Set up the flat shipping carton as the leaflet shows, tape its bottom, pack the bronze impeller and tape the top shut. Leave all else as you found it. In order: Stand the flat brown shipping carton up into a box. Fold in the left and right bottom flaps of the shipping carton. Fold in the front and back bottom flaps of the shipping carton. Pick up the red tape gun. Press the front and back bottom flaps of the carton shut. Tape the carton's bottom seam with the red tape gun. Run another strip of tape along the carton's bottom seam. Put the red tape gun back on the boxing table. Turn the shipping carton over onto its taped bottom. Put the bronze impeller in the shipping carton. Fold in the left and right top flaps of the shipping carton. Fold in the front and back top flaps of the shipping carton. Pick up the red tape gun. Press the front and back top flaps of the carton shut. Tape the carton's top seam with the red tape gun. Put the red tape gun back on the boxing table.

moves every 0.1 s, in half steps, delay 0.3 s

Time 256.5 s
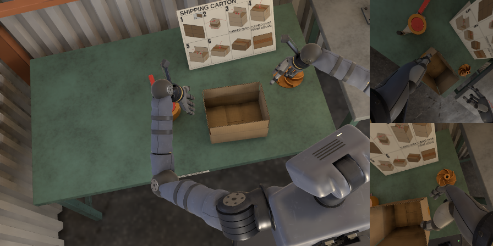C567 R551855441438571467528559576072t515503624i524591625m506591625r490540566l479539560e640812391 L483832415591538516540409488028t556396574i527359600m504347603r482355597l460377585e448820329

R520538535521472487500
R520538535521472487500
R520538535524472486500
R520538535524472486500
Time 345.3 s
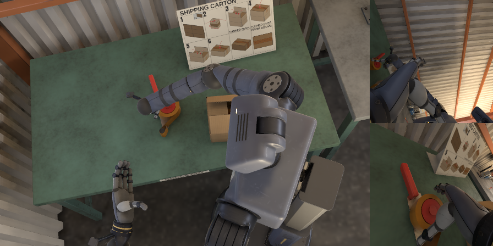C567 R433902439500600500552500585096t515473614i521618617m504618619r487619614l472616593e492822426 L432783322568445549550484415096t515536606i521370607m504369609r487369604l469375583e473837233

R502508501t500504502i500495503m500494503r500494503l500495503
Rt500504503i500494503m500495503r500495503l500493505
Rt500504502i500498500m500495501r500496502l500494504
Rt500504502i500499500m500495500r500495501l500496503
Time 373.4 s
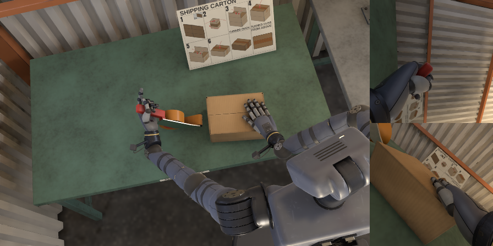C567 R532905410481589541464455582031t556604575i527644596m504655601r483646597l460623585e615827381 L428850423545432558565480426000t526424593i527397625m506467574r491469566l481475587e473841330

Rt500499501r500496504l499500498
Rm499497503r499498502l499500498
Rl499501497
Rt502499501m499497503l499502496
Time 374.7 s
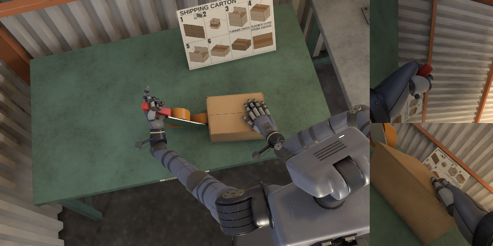C567 R532905410481589541464455582030t556604574i526644596m504654601r482645596l460626581e615827381 L434852426545431556562479425000t526424593i527397625m506467574r491469566l481475587e475840333

Rm501495505 Li492506502r500499498
Rt501499501i501496504m501495506r501496504 Li492506501m500500496
Li495507501r500499498
L509502508i500507502m500500497
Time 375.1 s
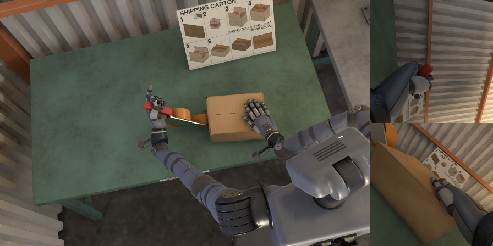C567 R532905410481589541464455582030t556604574i526644597m504654601r482646597l460623585e615827381 L437850425548433557563482425000t526424594i523398625m506466573r491469565l481475587e479844329

L509500508t500489489i506504502
Rm501496505 L509494508
Rt500500501 L508486506
Rm501495505 L508478506
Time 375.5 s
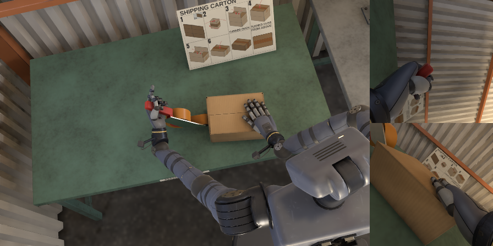C567 R532905410481589541465455582030t556604574i527643597m504654602r482645597l460623585e615827381 L437850425548433557563482425000t526425595i518400626m506465571r491468565l481475587e479844329

Rr501496504 L508476506
Rm501493507 L508474506
Rm500495505r501496505 L505476507
Rt499500501 L503482505500500487500
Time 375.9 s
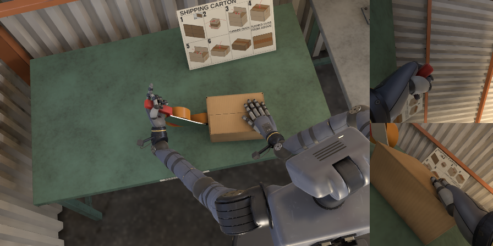C567 R532905410481589541465455582030t557604574i527643597m504654602r482645597l460623585e615827381 L437847425548433557563482425000t526425594i523399626m506465570r491468564l481475587e480845328

Ri500496504 L501484506498500493500
L501478506499500502500
Rt500499501 L509470505501500506500
Ri501496505 L519462502499498507500
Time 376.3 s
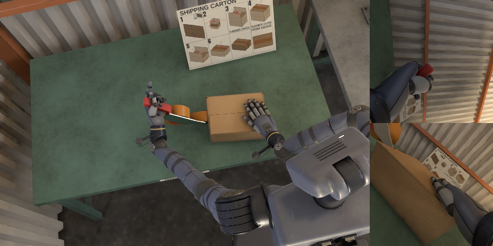C567 R532905410481589541464455582030t557604574i527643597m504654602r482645597l460623585e615827381 L437842425549433556563482424000t526425594i523399626m506465570r491468565l481475587e482846326

Rt499500501 L529460503498498509500e514516473
Rt499500501 L537460502498500512500
Ri500496504 L542466503499500514500
Ri500497504 L544474503500500513500
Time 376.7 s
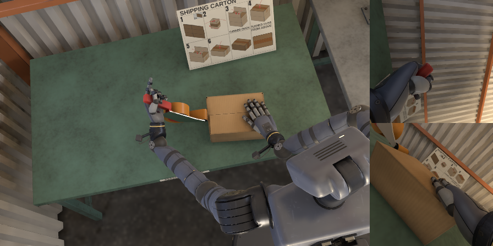C567 R532905411481589541464455582030t556604574i527643597m505653602r483645598l460623585e615827381 L440836426553437557564486425000t526425594i523399626m506465570r491468565l481475587e483847324

L542484503500500513500
L537496505498500512500
Ri500497503 L523508503498500512500
Rr500496504 L507516504499500507500
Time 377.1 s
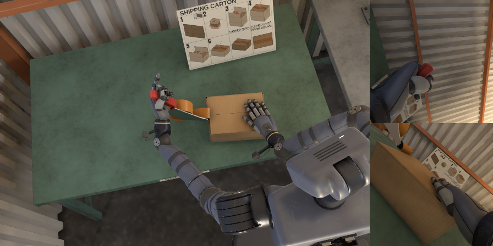C567 R532905410481589541464455582029t556604574i527644597m504653602r482645598l460623585e615827381 L449829426559442557565493425000t526425594i523399626m506465570r491468565l481475587e486850319

Ri500496504 L506516502498500506500i501499500
Rt499500501 L516510503499500507500i502500500m500500497l501501498
Ri500497502 L527502504500500510500i502502501l501500498
L537498505498500512500t499491491i503507502
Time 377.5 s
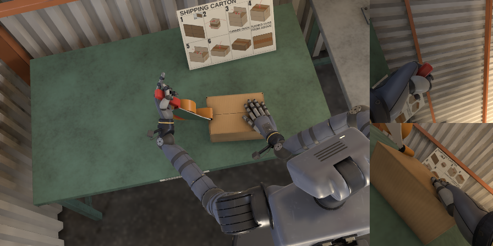C567 R532905410481589542464454582029t556604575i527643598m504653602r482645598l460623585e615827381 L453830426562446557566496425000t527424594i522397625m506465570r492469565l482475587e488851319

Ri501498502r501497503 L542496503499500514500t499491492i503512504
Ri501498501m501496505 L544494503499500514500i503508503l501500498
R504508498t501499500i501498501 L539496503500500513500
R504494498i501499500e503486513 L529500503
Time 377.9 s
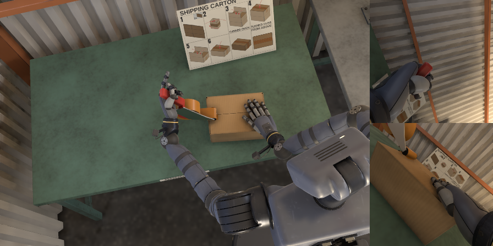C567 R532905410481589542464454581029t556604575i526643598m504653602r482644598l460623585e615828381 L459829426564449557566499425000t527423592i524395625m506464569r492469565l481474586e491852317

R503474497t500500499i501500499e506478518 L517502504501500508500i498505502
R500454497i500501497r500497503e513474521 Li497508502l501500499
R497452482i500503495m500501499r500502498e509482515 Li496511503
R492468450500502500500i500503496m499503496r499503497e496500499 Li499507502l501499498
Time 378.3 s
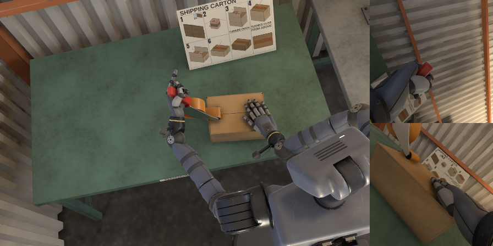C567 R532903410482590540464456582028t556603575i527641600m505651605r483643600l460623585e616827382 L466828426567453557566502425000t527423593i525394624m506464569r492469565l481474585e494853315

R488488420m499504496e487526479 Li502507502
R485502402501502498500e487552456 Li505507503
R487514412503504500500r500501499
R491526436
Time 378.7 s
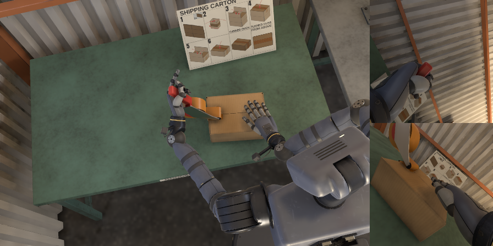C567 R531895403482590540464457583027t555604574i527641600m505651604r483644598l460623585e617824384 L467828426568453557566503425000t527423593i520397625m506464570r492469566l481473584e494853315

R494538464 L500502500
R497550487
R500548500
R502536501
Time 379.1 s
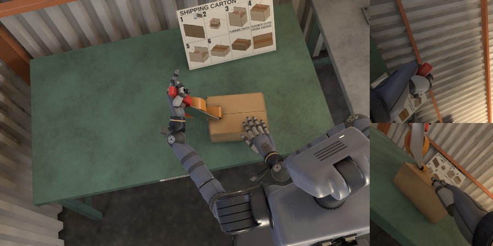C567 R528899386483590541466456583028t555604574i527641600m504654602r482645597l460623585e614833375 L467828426568453557566503425000t527423593i524395625m506464570r492468566l481472584e494853315

R501526498m500496504e491504495
Ri500499501m501496504r500498502l501497503
Rm501497503r500497503l501497503
R503516500r501497504l501498502
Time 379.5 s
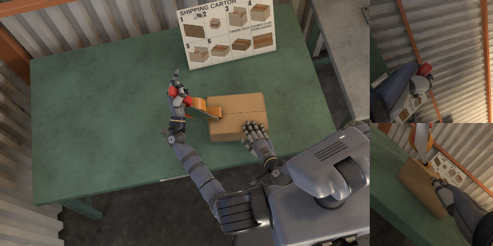C567 R528906386482588543466453582032t555604574i527646595m504656600r482647595l460624584e612837371 L467828426568453557566503425000t527423593i524395625m506464570r492468566l481472584e494853315

Rm501497503l500499501
Rl500498502e512510489 Li499504502l501500499
Ri501498502m501496504e527524470 Li499506502
Ri501497502m501497504r501495505l501497503e536534457 Li499509503l501499498
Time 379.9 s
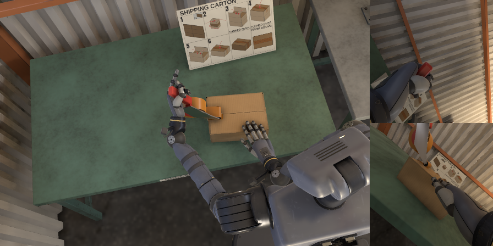C567 R528906386482588544467452581032t555604574i526646594m504655599r482647595l460624583e611837371 L467828426568453557566503425000t527423593i524395625m506464570r492468566l481472584e494853315

Ri501497501e535536451 Li500507502
Ri501498501m501496504e532534446 L500502503500500503500i502507502
Ri501499499m501495506r501495506l500498502e527532442 Li503507502
Ri501498500r501495506e524530439 L499502502
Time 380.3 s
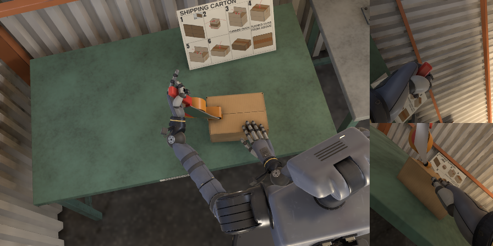C567 R528906386482588544467452581032t555604574i527646594m504655599r482647595l460624583e615841365 L467828426568453557566503425000t527423593i522395625m506464570r492468566l481471583e494853315

Ri501498501m501495505e520528438
Ri500497503m501494507r501494507l500498503e515522445
Ri500497504m501494507r501494508l500498504
Rr501493508
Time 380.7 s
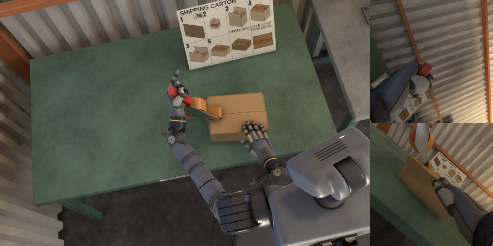C567 R528906386483588544466453582032t555604574i527646592m504656598r482647594l460624582e620848353 L467828426568453557566503425000t527423593i524397625m506464570r492468566l481471582e494853315

Ri500497505m501493508l501495506
Ri500496505m501493509r501492509l501494506
Ri500496505m501492509r500493508l501494506
Rr501492508l501496504 L506500502501500506500e495500493
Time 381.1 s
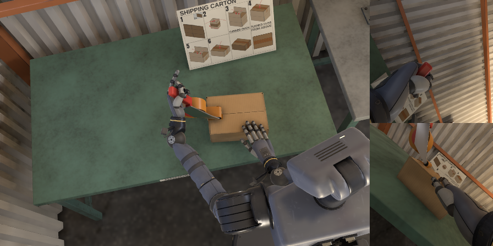C567 R528906386483588544467452581031t555604574i527645593m504655599r482647595l460624584e622851346 L467828426568453557566503425000t527423593i524397625m506464570r492468566l481471582e494853315

Ri499496505m501492508l501496504 L525496505498496512500e494502482
Ri499496505m501493507r501494506 L546492507494492516500e494506469
Ri499496506r501493507 L573486509492490522500e497508459
Ri499495506l501496504 L593484509493490528500e508508462
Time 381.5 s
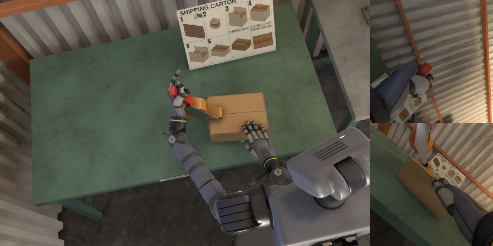C567 R528906386482588545467452581030t555604574i527644595m504654602r482645597l460622585e622851346 L468828426568454557566504425000t527423593i524397625m506464570r492468566l481471582e494853314

Ri499496506 L599484509494492529500e514506473
Ri499496505 L597488508496494527500e502502476
Rr501494506l501496504 L596490506498498527500e494500482
L597494505500500526500e496500489
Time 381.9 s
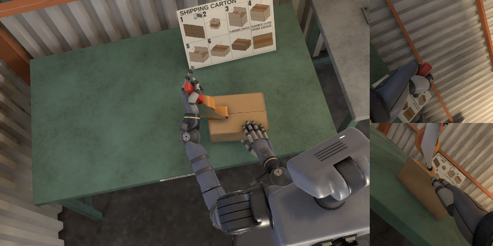C567 R528906386482587545467452581030t555604574i527644596m504653602r482644598l460622586e622851346 L484825427570468564570511429000t527423593i524397625m506464570r492468566l481471582e494854307

L597498505500500526500
Ri500497504r501494507l501496505 L600502505498500527500
L599506506498500527500
Ri500497503l501497504 L599508506500500526500
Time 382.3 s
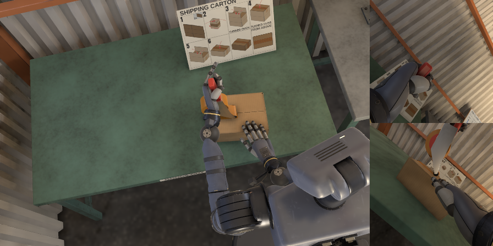C567 R528906386482587545466452581030t555604574i527644597m504653602r482644598l460622586e622851346 L505823428573481566568523430000t526423593i524397625m506464570r492468566l481471582e495855303

Ri500496504r501494506l501498503 L596512506500502526500i498506502l501500499
L596520506498502524500i497506502
Ri500496505 L596524506498500524500l501499499
Ri500497503 L600528505498500522500l501499498
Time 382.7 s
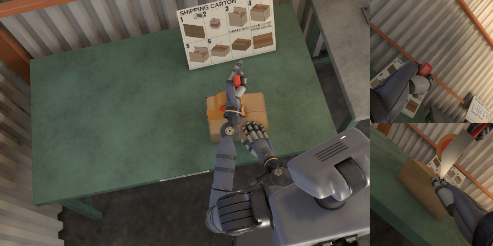C567 R528906386482588545466452581030t555604574i527644597m504653602r482645598l460622586e622851346 L527823428575496566563536431000t526423593i524398625m506464570r492468565l481471582e490854304

Rl501498502 L601530506499500520500i500508502
Ri500496503 L600532507499500517500i502509502
Ri500497502r501495505 L597532508499500514500
Ri500497502l500499501 L596534506500500513500e562510528
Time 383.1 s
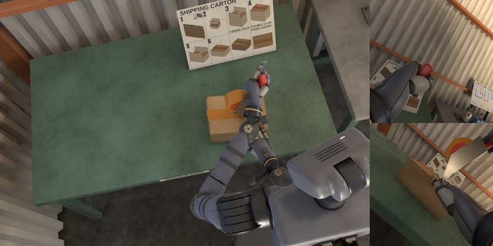C567 R528906386482587545467452581029t555604574i527644597m504653602r482644598l460622586e622851346 L547828427574514566552549431000t526424593i522397625m506464570r491468565l481470581e478848315

Ri500497501 L596536506501500511500
Ri500498500m501495505r501496504l500499500 L589534506502500510500
Ri500499500l500499500 L570528506502500504500i500500501
Ri500497501r501496505l500499500 L545518506500500497500i499503501l501499499
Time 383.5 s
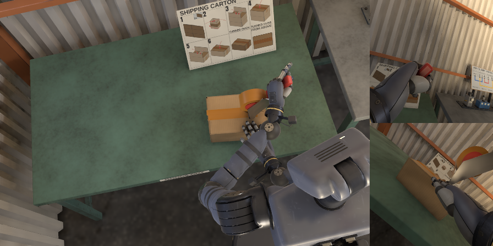C567 R528905386482587545467451581029t555604574i527643598m504653603r482644598l460622587e622851346 L567836427569530565540559430000t526424593i523403626m506464570r491468565l481470580e485848324

Rl500499500 L520510504500500490500i499506501
Ri500496503l500499499 Li499507502l501499498
Ri500498501r501496505l500500498 Li500507502
Ri500498503r501496504l500501497 L498502506i501507502l501499499
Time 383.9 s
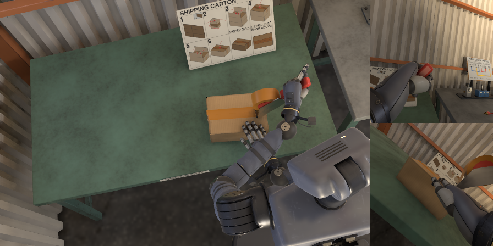C567 R528906386483588545466452581030t555604574i527643595m505653602r482645597l460622586e622851346 L580841427565539565533563430000t526424593i523401626m506464570r491468565l481469580e495848329

Rm500494507r501495505l500501497 L505504507502500488500
Rr501494506l500502496 L521512507501500493500
Ri500497504r501495505l499502495 L535516505501500496500
Rr501495506l499503495 L545516506503500500500
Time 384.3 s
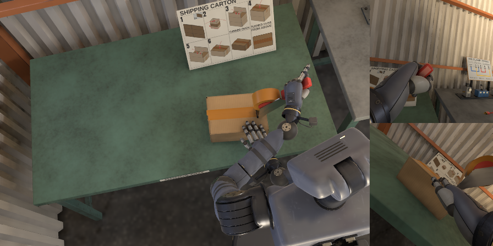C567 R528906386483588545467452581030t555604574i527644594m505654601r483646597l460623585e622851346 L580841427565538565533563430000t526424594i523400626m506464570r491468565l480468579e496849329

Ri500497505r501494506l499503494 L543514507502500504500
Rl499503494 L535506505501500506500
Rl499502496 L530502504501498508500
Ri500496505r501493507l500500499 L533510504501498511500i501494498e517486527
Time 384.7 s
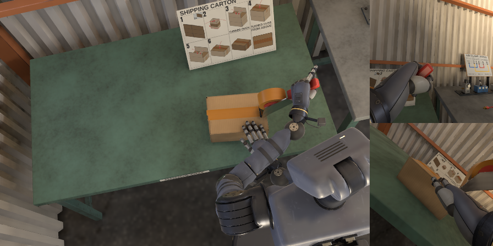C567 R528906386482588545467452581031t555604574i527644594m504655600r482646596l460625583e622851346 L588844428562543565528566430000t526425594i523401626m506464570r491468565l480468579e501848330

Ri500495506m501492509l500499501 L539520503501500514500i501491497l501499499e514480537
Ri500495506r501493508 L539530503500500516500i502490497e514478537
Ri500495507l500499501 L534538502499500517500t499491492i502497499l501499498e515480536
Rm501493507r501493508 L530540501498500519500t499493493i502506502e515480533
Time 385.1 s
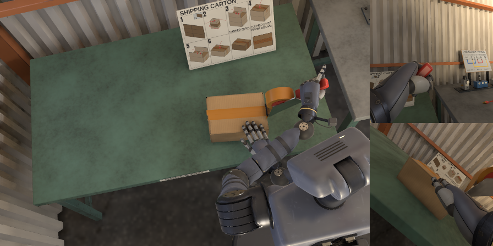C567 R528906386482588545467452581031t555604574i527645595m504655601r482646596l460625583e622851346 L595847428558547566523568431000t526424594i523396625m506464570r491468566l480468579e506847334

L522540502497500516500t499494494i501508503l501499499e511480527
L506534502499500514500e502484520
Rm500493508l500500499 L487522503497500513500e484488516
L470504501497500510500e463488519
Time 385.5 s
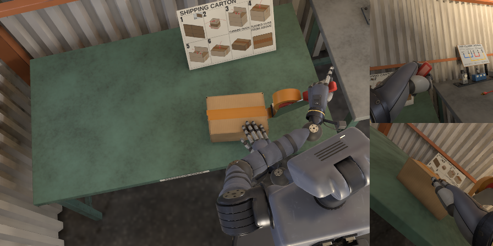C567 R528906386482587545467452581030t555604574i527644597m504654602r482645597l460623585e622851346 L603855428553553566516570431000t526422592i524391623m506463571r492468566l480467577e510843341

Rl500500499 L463492501498502509500l501499499e454486522
Rm501494506l500500498 L467492502498500509500e462488515
Ri500495504m501494507l500500498 L477494502499500507500e476494507
Rm501494506l500501497
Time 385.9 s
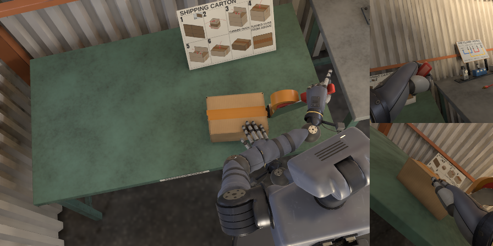C567 R528906386482587545467451581030t555604574i527644597m504654602r482645598l460623585e622851346 L600858428551555566513571431000t526422592i524394624m506463571r492468566l480466577e507840345

Ri500496504r501494506l500502496 Ll500499499
Ri500495505m500492507l500502495
Ri500494506m500493506l499503495
Ri500495505m500494506l499503495 L493502502498500509500
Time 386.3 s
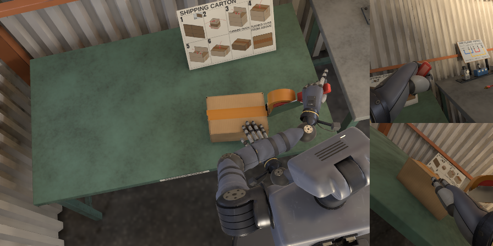C567 R528906386482587545467451581030t555604574i527643596m505653602r483645598l460623585e622851346 L597857428551556566512571431000t526422592i524393624m506463571r492468568l481466576e502839346

Ri500495505m500494505l499502498 L492502504
Ri500496505m500494505 L490502502498500512500
Rm500495504 L489504504499500514500
Ri500495505m500496503r501495505l500499501 L489504504499500514500
Ri500495505m500497501l501498502 L486504504500500513500
